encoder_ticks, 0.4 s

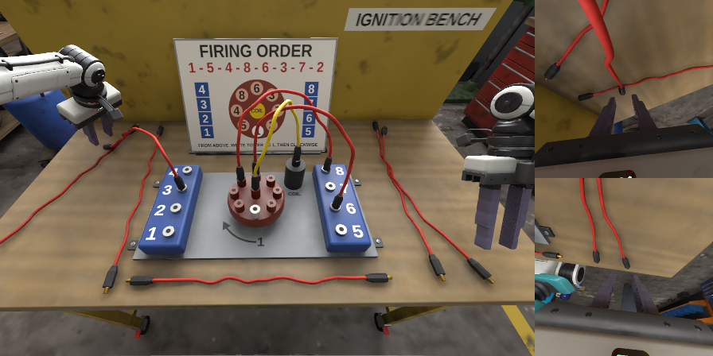R joints 105 60 -125 81 111 -109 15, 326 -446 83, -64 -1 -77, 2 -100 0, 38. L joints 96 32 -124 43 86 -66 -100, 665 498 67, 21 45 -87, -90 43 1, 38. Torso joints 375. Base. Head 0 50. Camera 147 0 490, 64 0 -77, 0 -100 0
3238,2735,631,2967,3314,812,2220,38,3141,2413,638,2537,3026,1292,914,38,375,0,0,2048,2048,2618

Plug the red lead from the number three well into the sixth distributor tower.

3238,2735,631,2968,3314,812,2220,38,3070,2393,662,2460,3029,1344,885,38,375,0,0,2048,2047,2617
